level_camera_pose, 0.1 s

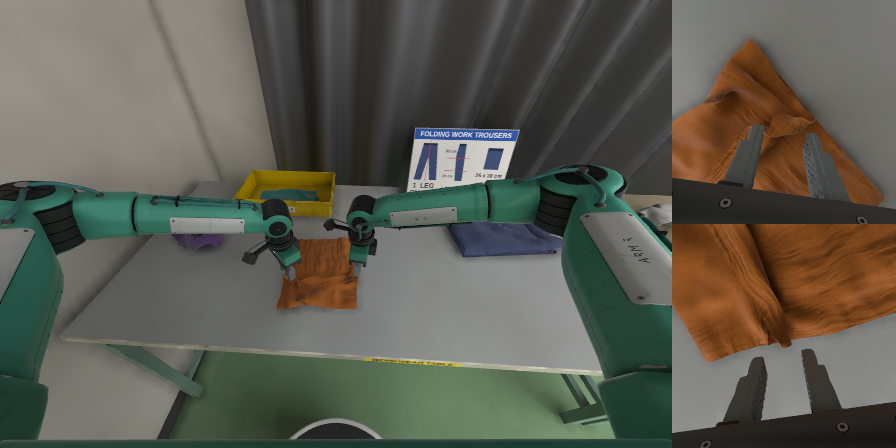R 67 559 422, 0 100 0, 19 0 98, 32. L -144 557 405, 0 100 0, -63 0 77, 36. Base. Head 0 42. Camera 630, 0 67 74, 100 0 0
R517640356500600500519500598032 L464639351500600500437500577036 B500500500 E500500

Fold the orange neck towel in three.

R517640356500600500524500597032 L465640351500600500425500566036
